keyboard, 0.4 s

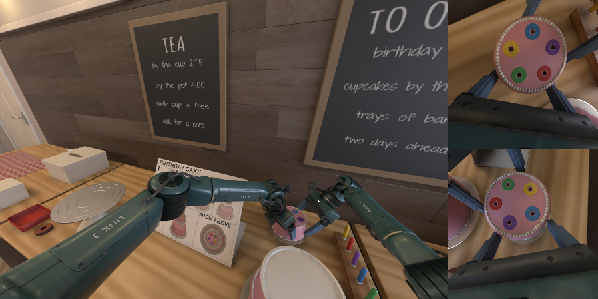R 308 497 430, -58 82 2, 5 0 100, 94. L 217 496 409, 34 92 19, 49 -1 -87, 96. Base. Camera 575, 0 40 92, 100 0 0

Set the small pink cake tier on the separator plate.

R> a1 r18 x2 L> d1 r18 x3
